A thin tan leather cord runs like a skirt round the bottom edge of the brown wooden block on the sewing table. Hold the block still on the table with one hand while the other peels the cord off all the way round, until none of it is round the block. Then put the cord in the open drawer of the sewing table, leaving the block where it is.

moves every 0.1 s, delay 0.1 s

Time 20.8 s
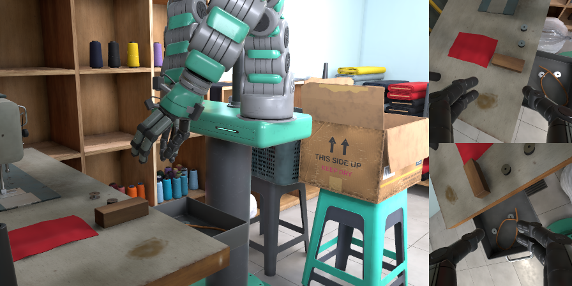C513 R474562491491589455466539585049t500466645i512533647m488533647e484442548 L472549441451587509549519585069t500543646i512457647m488457647e531439465

hold
hold
hold
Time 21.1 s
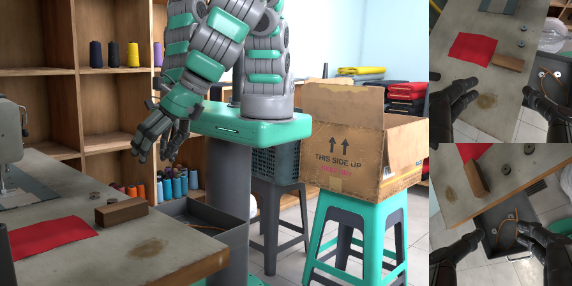C513 R474562491491589455466539585049t500466645i512533647m488533647e484442548 L472549441451587509549519585069t500543646i512457647m488457647e531439465

done
